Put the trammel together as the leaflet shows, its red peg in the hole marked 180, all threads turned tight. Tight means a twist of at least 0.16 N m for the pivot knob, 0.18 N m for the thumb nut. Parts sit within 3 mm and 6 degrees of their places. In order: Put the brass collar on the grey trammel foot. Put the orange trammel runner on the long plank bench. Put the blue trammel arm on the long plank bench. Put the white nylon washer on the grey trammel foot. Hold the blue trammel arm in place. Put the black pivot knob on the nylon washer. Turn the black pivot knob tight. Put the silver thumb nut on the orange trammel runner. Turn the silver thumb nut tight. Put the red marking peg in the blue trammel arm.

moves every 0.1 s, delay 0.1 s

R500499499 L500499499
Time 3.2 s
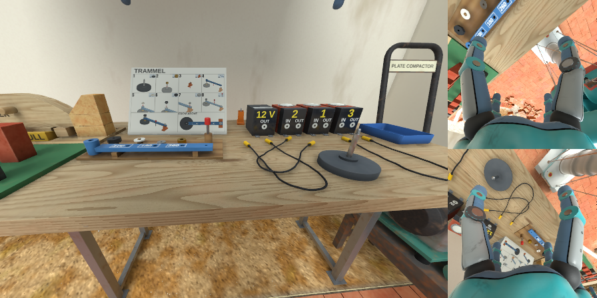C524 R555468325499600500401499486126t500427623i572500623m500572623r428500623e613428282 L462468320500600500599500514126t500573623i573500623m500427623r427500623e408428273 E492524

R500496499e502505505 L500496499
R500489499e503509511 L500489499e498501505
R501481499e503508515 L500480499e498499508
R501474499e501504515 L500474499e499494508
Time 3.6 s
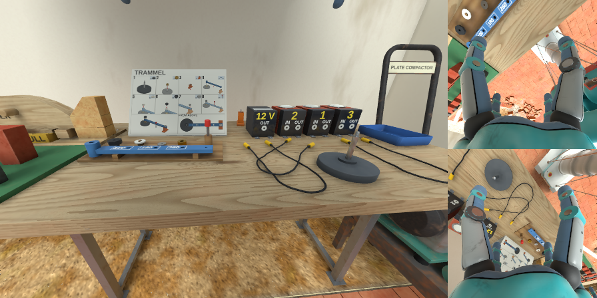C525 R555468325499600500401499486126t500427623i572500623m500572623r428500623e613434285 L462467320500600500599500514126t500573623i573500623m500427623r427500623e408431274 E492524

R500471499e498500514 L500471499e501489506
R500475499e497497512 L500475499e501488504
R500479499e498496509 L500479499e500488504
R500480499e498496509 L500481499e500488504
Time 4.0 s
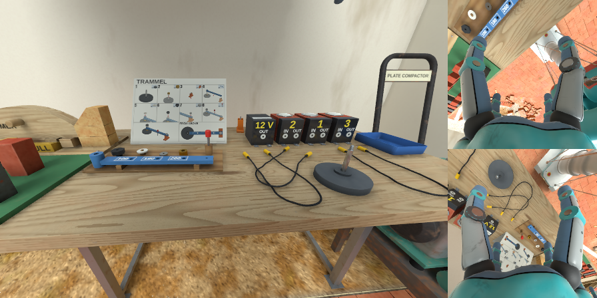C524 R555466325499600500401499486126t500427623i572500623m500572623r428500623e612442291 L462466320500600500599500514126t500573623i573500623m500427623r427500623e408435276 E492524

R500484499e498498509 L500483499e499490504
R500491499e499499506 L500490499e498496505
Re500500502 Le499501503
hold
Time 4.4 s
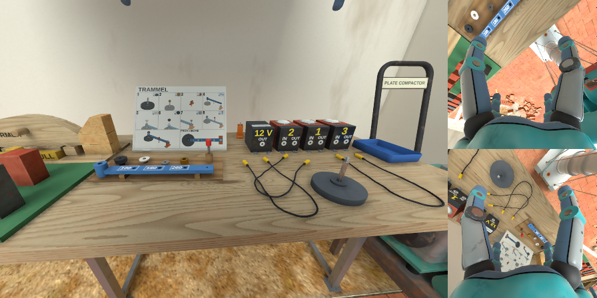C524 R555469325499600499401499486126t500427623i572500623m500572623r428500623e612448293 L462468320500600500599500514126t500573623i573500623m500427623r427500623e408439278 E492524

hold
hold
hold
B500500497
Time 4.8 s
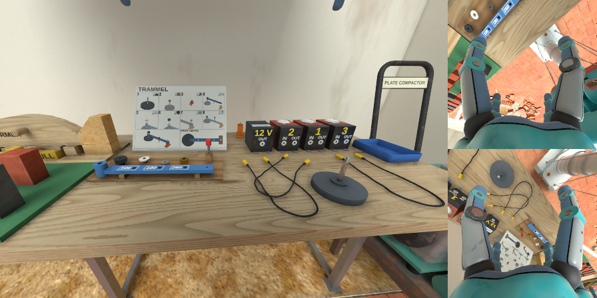C524 R555468325499600499401499486126t500427623i572500623m500572623r428500623e612447293 L462468320500600500599500514126t500573623i573500623m500427623r427500623e408439278 E492524

B500500490
B500500480
R501498498 L501498498 B500500470
R502498498 L502498498 B500499462
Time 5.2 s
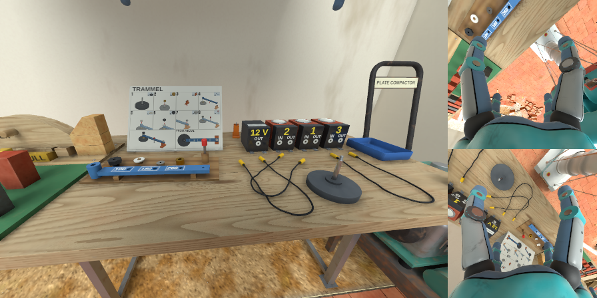C525 R555468325499600499401499486126t500427623i572500623m500572623r428500623e612447293 L462468320500600500599500514126t500573623i573500623m500427623r427500623e408439278 E492524

B500497455
B500496448
B500494441
R501499499 L501499500 B500492436
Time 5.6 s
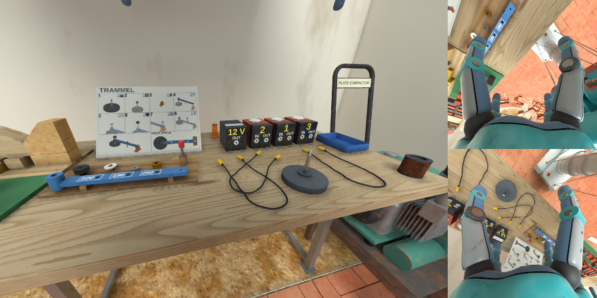C524 R555468325499600499401499486126t500427623i572500623m500572623r428500623e612448293 L463468320500600500599500514126t500573623i573500623m500427623r427500623e408439278 E492524

B500490432
B500488429
B501485424
B501483421
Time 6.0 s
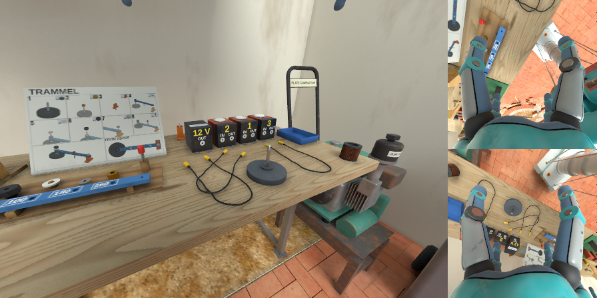C524 R556468325499600499401499486126t500427623i572500623m500572623r428500623e612448293 L463468320500600500599500514126t500573623i573500623m500427623r427500623e408439278 E492524

R501498500500501500500 L501499500 B502480421
B503477419
B504475420
B504472430
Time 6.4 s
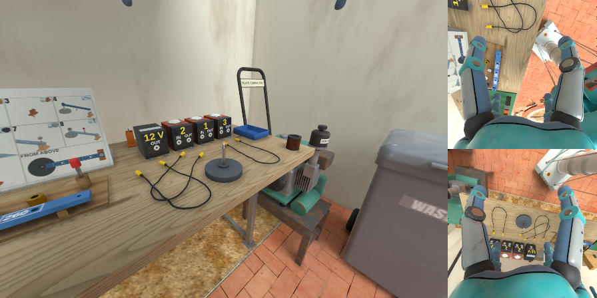C524 R556468325499600500401499486126t500427623i572500623m500572623r428500623e612447293 L463468320500600500599500514126t500573623i573500623m500427623r427500623e408439278 E492524

B504470433
B504467435
B504464444
B504462450
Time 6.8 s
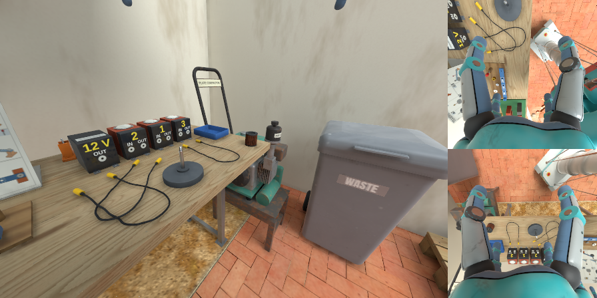C524 R556468325499600499401499486126t500427623i572500623m500572623r428500623e612447293 L463468320500600500599500514126t500573623i573500623m500427623r427500623e408439278 E492524

B503460458
R499499500 B502457468
B501455472
B501454474
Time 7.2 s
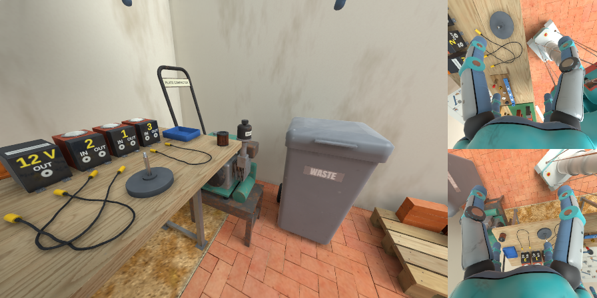C524 R556468325499600499401499486126t500427623i572500623m500572623r428500623e612448293 L463468320500600500599500514126t500573623i573500623m500427623r427500623e409439278 E492524

B501452482
B500451492
R499499500500499500500 B499450502
L498498497
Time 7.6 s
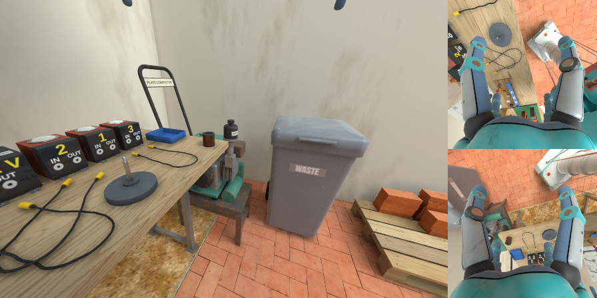C525 R556469325499600499401499486126t500427623i572500623m500572623r428500623e612447292 L463468320500600499599500514126t500573623i573500623m500427623r427500623e409439278 E492524

hold
hold
R500499500
hold
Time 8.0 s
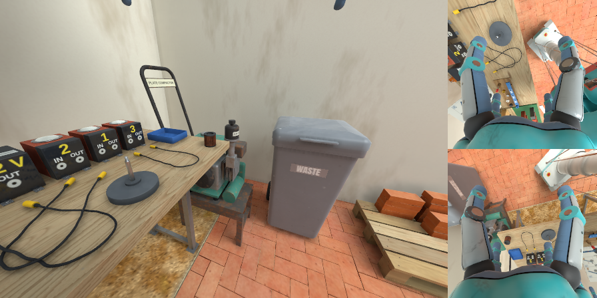C524 R556468325499600499401499486126t500427623i572500623m500572623r428500623e612448293 L463468320500600500599500514126t500573623i573500623m500427623r427500623e408439278 E492524

hold
hold
hold
hold
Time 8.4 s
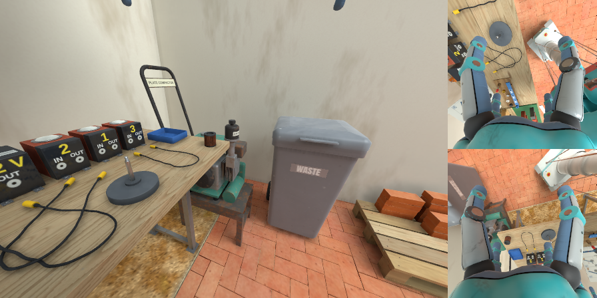C524 R556468325499600499401499486126t500427623i572500623m500572623r428500623e612448293 L463468320500600500599500514126t500573623i573500623m500427623r427500623e408439278 E492524

B500500500
E514501
E541504
R502499498 L502499501 E575507
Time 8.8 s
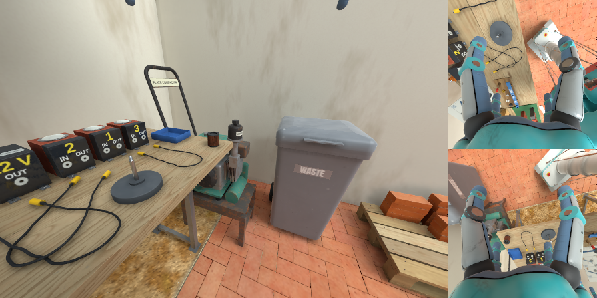C525 R561468322499600499400499491126t500427623i572500623m500572623r428500623e616447286 L468468322500600500600500508126t500573623i573500623m500427623r427500623e411439283 E496524

E604509
R500498497 L500498497 E621511
R498499501 L497499499 E620511
E602509
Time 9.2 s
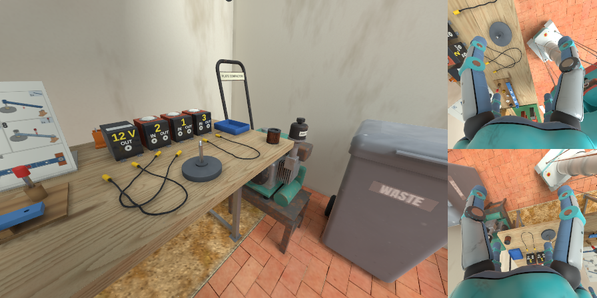C527 R596468286499600500407499537126t500427623i572500623m500572623r428500623e629447230 L513467328500600500593500462126t500573623i573500623m500427623r427500623e445438319 E522527

E568506
hold
hold
hold
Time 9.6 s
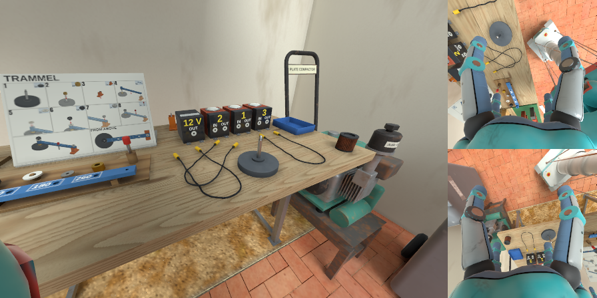C528 R606467263499600500418499557126t500427623i572500623m500572623r428500623e625446201 L535467323500600500581500442126t500573623i573500623m500427623r427500623e467438329 E536528

hold
hold
R499498499
Lt500498500i498500500m500502500r502500500
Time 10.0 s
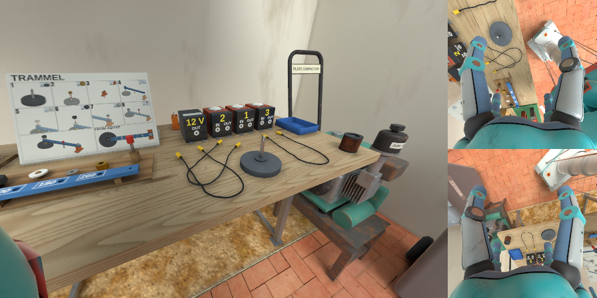C528 R606467262499600500418499558126t500427623i572500623m500572623r428500623e625446200 L536467323500600500581500442126t500573623i573500623m500427623r427500623e467438330 E536528

L493500500t500490500i490500500m500510500r510500500e492498502
L485502501t500488500i488500500m500512500r512500500e482494503
L471505502t500490500i489500500m500511500r511500500e467489505
L458508504t500493500i489500500m500511500r511500500e454492508
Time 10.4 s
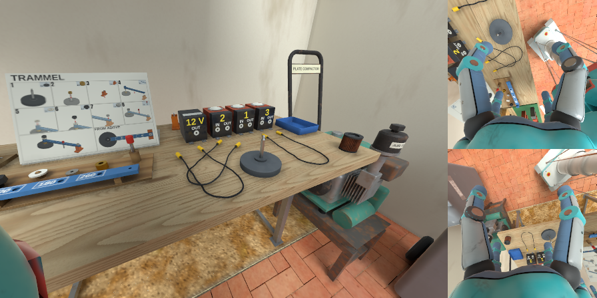C528 R606467262499600500418499558126t500427623i572500623m500572623r428500623e625446200 L529468323500600500581500442108t500561623i561500623m500439624r439500623e459435331 E536528

L448510505500498500500t500494500i489500500m500511500r511500500
L444511506500495500500t500495500i489500500m500511500r511500500
L443511506500489500500t500494500i489500500m500511500r511500500
L442511506500482500500t500493500i489500500m500511500r511500500
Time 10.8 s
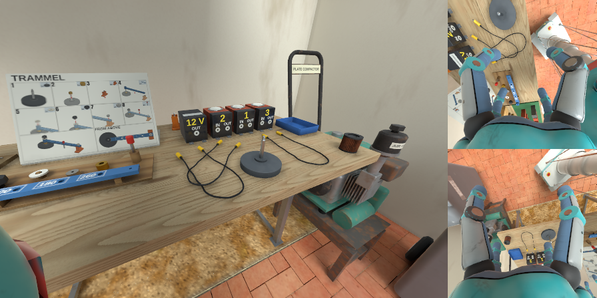C528 R606467262499600500418499558126t500427623i572500623m500572623r428500623e625446200 L507473326500600500586500449088t500554624i548500624m500452624r452500624e435437334 E536528

L442512506500475500500t500492500i488500500m500512500r512500500
L442512506500471501500t500492500i488500500m500512500r512500500
L443512507500470501500t500492500i488500500m500512500r512500500
L443512507500470500500t500490500i494500500m500506500r506500500
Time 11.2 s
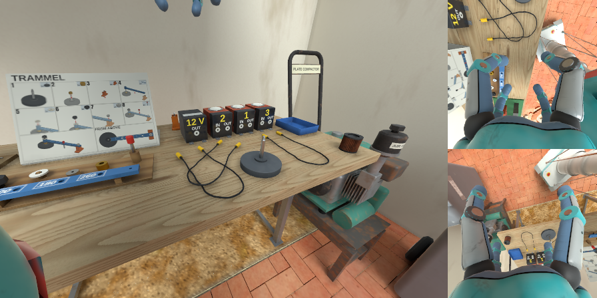C528 R606467262499600500418499558126t500427623i572500623m500572623r428500623e625446200 L482479330500600500599500486064t500544624i534500624m500466624r466500624e410440329 E536528

L443512507500470500500t500488500i495500500m500505500r505500500
L443513507500469500500t500488500
L443514507500469501500t500494498i488500497m500512497r512500497
L443515507500470501500t500500499i499500500m500501500r501500500
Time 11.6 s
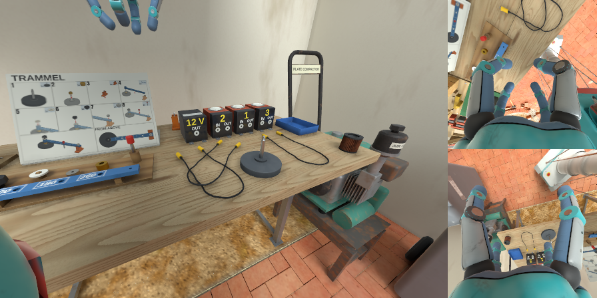C528 R606467262499600500418499558126t500427623i572500623m500572623r428500623e625446200 L458485333501600500595499531044t500530623i528500623m500472623r472500623e388445315 E536528

L444516507500470500500t500498500i501500500m500499500r499500500
L445517507500470500500
L446520507500469501500e473509458
L448524507500470501500
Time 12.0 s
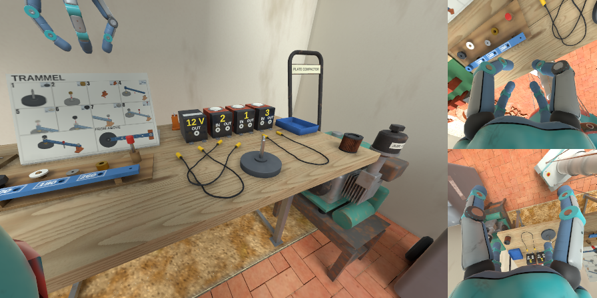C528 R606467262499600500418499558126t500427623i572500623m500572623r428500623e625446200 L434493336500600500571500570043t500529623i528500623m500472623r472500623e373448296 E536528

L452528507500473500500
L454534506500477500500
L463538505501484500500
L474541504501491501500
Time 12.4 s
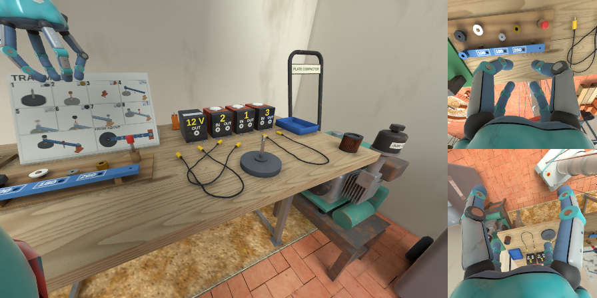C528 R606467262499600500418499558126t500427623i572500623m500572623r428500623e625446200 L415508339501600500544500590043t500528623i528500623m500472623r472500623e368449283 E536528

L485536502500496501500e499501498
L494527501500499500500e500503503
L499514500
L500505499
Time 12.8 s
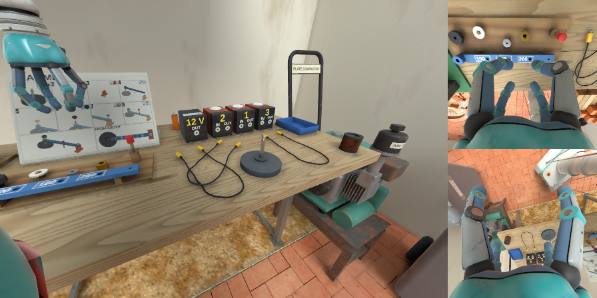C528 R606467262499600500418499558126t500427623i572500623m500572623r428500623e625446200 L410521340500600500540500592043t500528623i528500623m500472623r472500623e368449283 E536528

hold
hold
hold
hold
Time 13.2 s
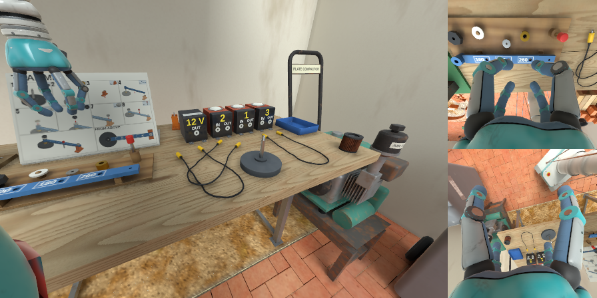C528 R606467262499600500418499558126t500427623i572500623m500572623r428500623e625446200 L411521340500600500540500591043t500528623i528500623m500472623r472500623e368449283 E536528

L500498499
L500497499
hold
hold
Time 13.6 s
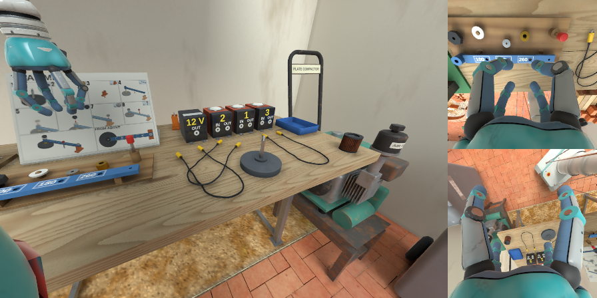C528 R606467262499600500418499558126t500427623i572500623m500572623r428500623e625446200 L411520340500600500540500591043t500528623i528500623m500472623r472500623e368449283 E536528

L499508503
L498519508
L498533513
L498545515500499500500
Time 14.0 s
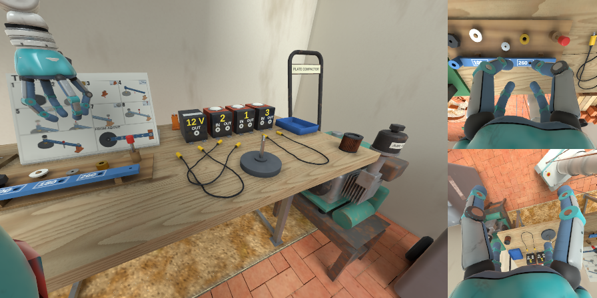C528 R606467262499600500418499558126t500427623i572500623m500572623r428500623e625446200 L410529343500600500540500591043t500528623i528500623m500472623r472500623e370449288 E536528

L499551514500498500500
L499551511
L499540506
L499526501
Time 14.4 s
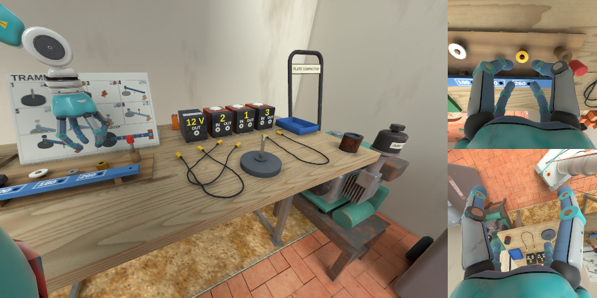C528 R606467262499600500418499558126t500427623i572500623m500572623r428500623e625446200 L410550347500600499539501592043t500528623i528500623m500472623r472500623e375451301 E536528

L500512499
L500503499
hold
hold
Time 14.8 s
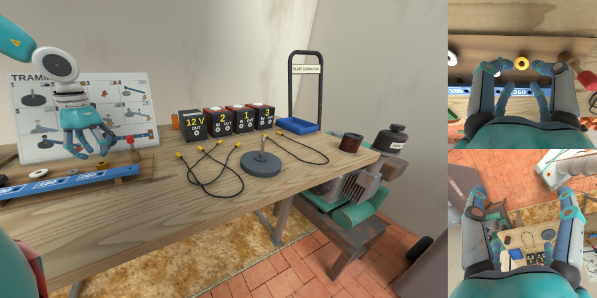C528 R606467262499600500418499558126t500427623i572500623m500572623r428500623e625446200 L410553348500600500539500592043t500528623i528500623m500472623r472500623e376452303 E536528

L499504499
L499511499
L499518500
L499522500
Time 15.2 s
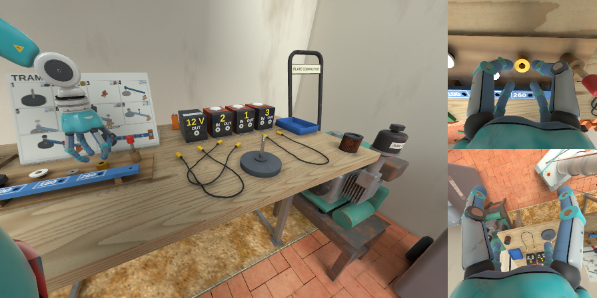C528 R606467262499600500418499558126t500427623i572500623m500572623r428500623e625446200 L409558347500600500539500592043t500528623i528500623m500472623r472500623e378453306 E536528

L499519500
L499514499500499499500
L499507500
hold
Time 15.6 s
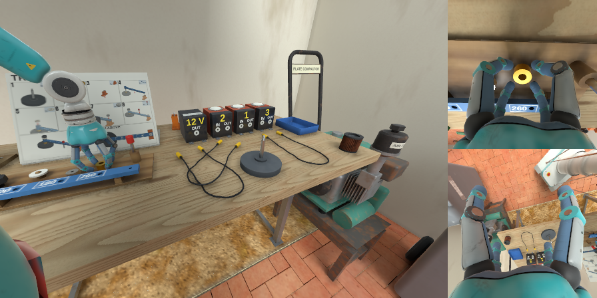C528 R606467262499600500418499558126t500427623i572500623m500572623r428500623e625446200 L409565348501600500538500592043t500528623i528500623m500472623r472500623e380455310 E536528

hold
L500498499
Lt500496500i496500500m500504500r504500500
L500498500t500495500i495500500m500505500r505500500
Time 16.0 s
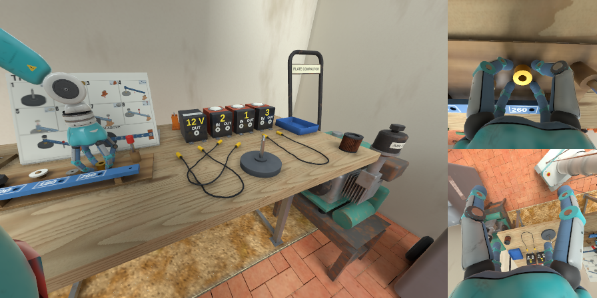C528 R606467262499600500418499558126t500427623i572500623m500572623r428500623e625446200 L409565347501600500538500592042t500527623i528500623m500472623r472500623e380455310 E536528

L499497501t500495500i495500500m500505500r505500500
Lt500495500i495500500m500505500r505500500
Lt500495500i495500500m500505500r505500500
Lt500495500i495500500m500505500r505500500
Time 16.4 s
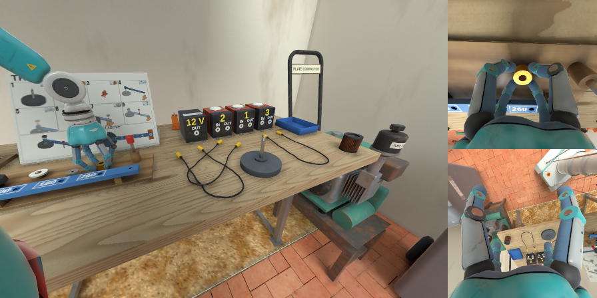C528 R606467262499600500418499558126t500427623i572500623m500572623r428500623e625446200 L409564348501600500538500593029t500521623i522500623m500478623r478500623e380455310 E536528

Lt500495500i495500500m500505500r505500500
L500499499t500499500i495500500m500501500r503500500
Lt500497498i496500498m500505498r505500498
Lt500491496i488500494m500513494r513500494
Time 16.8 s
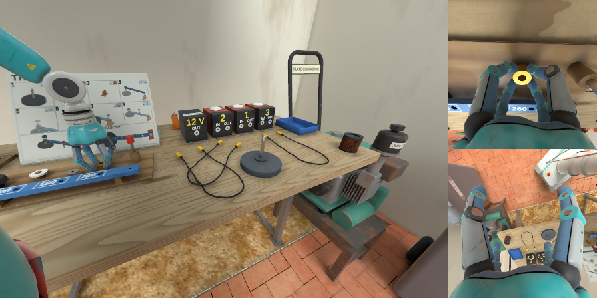C528 R606467262499600500418499558126t500427623i572500623m500572623r428500623e625446200 L409564348501600500538500592026t500519624i519500624m500480624r480500624e380455310 E536528

Lt500486493i481500489m500520489r520500489
Lt500485492i479500488m500522488r522500488
L500497500i480500489
L500490500m500521489r521500489
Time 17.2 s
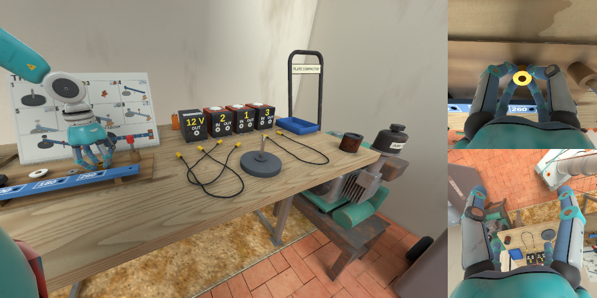C528 R606467262499600500418499558126t500427623i572500623m500572623r428500623e625446200 L409564348500600500538500592022t500517623i518500622m500482623r482500623e380455310 E536528

L500480500
L503467499
L508456499
L519452500
